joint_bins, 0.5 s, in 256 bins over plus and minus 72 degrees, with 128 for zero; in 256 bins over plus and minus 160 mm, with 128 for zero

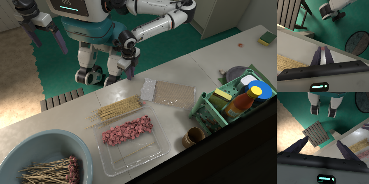R joints 115 8 -82 90 -65 101 -95, 372 25 218, 0 0 -100, 0 100 0, 128. L joints 55 95 -59 139 89 -85 119, 274 357 13, 0 0 -100, -97 26 0, 16. Torso joints 217. Camera 772 582 757, -48 -18 -86, -32 95 -1

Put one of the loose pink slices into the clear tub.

128 128 128 128 128 128 128 255 130 128 131 128 132 124 128 27 128
